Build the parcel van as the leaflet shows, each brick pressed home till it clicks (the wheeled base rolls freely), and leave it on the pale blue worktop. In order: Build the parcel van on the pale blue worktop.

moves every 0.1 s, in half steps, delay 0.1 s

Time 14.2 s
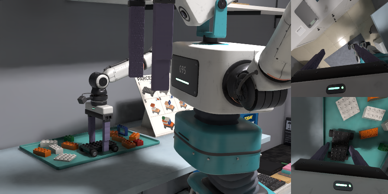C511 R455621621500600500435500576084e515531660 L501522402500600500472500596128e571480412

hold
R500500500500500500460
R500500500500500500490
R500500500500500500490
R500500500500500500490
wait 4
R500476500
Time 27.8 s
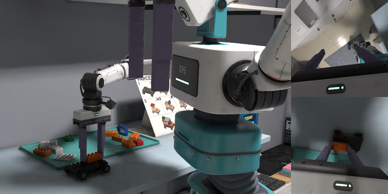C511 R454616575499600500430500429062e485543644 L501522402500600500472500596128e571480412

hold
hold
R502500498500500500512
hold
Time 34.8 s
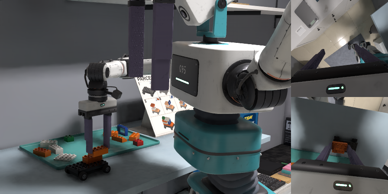C511 R461606569500600500429500429062e481542641 L501522402500600500473500596128e571480412

hold
hold
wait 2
R500516502
R502532502
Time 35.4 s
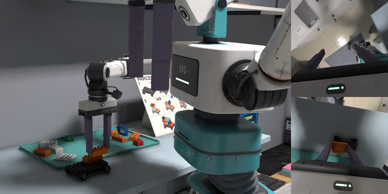C511 R461608569500600500429500429062e481543642 L501522402500600500472500596128e571480412

R500534502
R498526502500500502500
R500514502
hold
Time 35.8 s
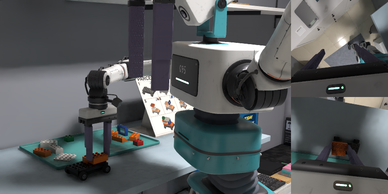C511 R461613570500600500429500429062e482545642 L501522402500600500472500596128e571480412

R500500500
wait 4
R500502500
R500506500
R502510500
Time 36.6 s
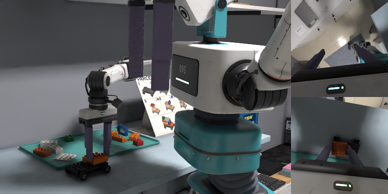C511 R461614570500600500429500429062e482545642 L501522402500600500472500596128e571480412

R504512500
R506516502
R508520502
R508524502
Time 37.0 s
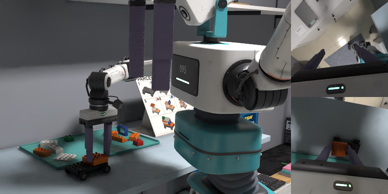C511 R461614570498600500429499429062e482545642 L501522402500600500473500596128e571480412

R510528502
R510528500
R498502500500500500500
R498502498500500498500
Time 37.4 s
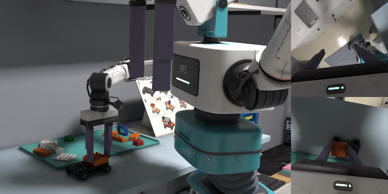C511 R461615570499600501429499429062e482545642 L501522402500600500472500596128e571480412

R498502498
hold
hold
hold
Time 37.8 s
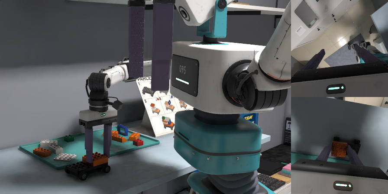C511 R461615570499600500429499430062e482545642 L501522402500600500472500596128e571480412

R502502498500500498512
hold
hold
R502502500500498498500
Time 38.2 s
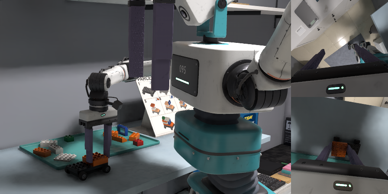C511 R461615570499600500429500430066e482545642 L501522402500600500472500596128e571480412

R500498500
R498478502
R494452504500500500504
R467446521500516500500
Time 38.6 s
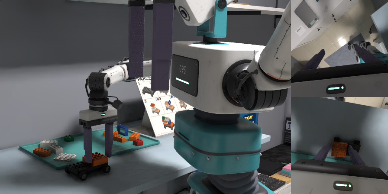C511 R461612570500600500429500429079e482544642 L501522402500600500472500596128e571480412

R432456543500536500500
R408474561500554500500
R397490568500568500500
R393498570500576500500
